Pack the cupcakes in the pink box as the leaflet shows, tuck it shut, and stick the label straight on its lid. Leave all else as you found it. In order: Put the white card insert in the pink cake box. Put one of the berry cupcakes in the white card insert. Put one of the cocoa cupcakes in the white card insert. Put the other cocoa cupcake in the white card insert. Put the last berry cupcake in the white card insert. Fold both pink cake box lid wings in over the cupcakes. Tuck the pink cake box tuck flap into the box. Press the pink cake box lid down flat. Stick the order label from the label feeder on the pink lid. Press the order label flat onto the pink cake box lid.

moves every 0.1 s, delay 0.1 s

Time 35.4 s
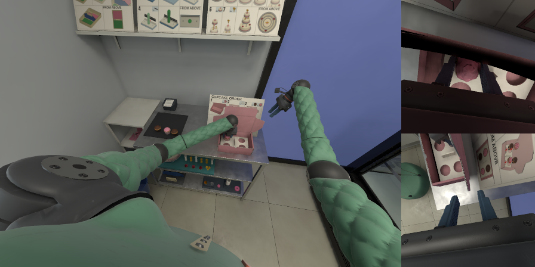C546 R615643431458591506517501599035e612615304 L552700432504597525599498490045e439650353 E530546

L499504498500488497520e511503497
L500501499
L500500498500497499500
hold
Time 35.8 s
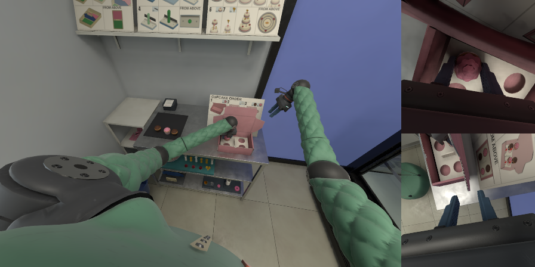C546 R615643431458591506517501599035e612615304 L551702432504597526600495503065e440652351 E530546

L500497499
L500487499
L500477499
L501472499
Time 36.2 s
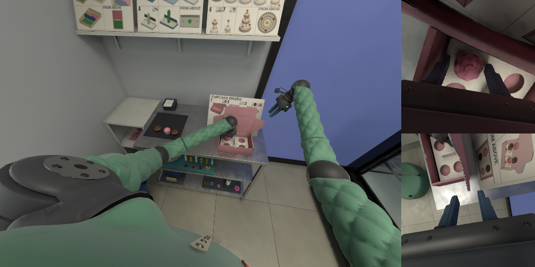C546 R615643431458591506517501599035e612615304 L551699432505597526600494504065e439651352 E530546

L501473498
L501482498
hold
hold
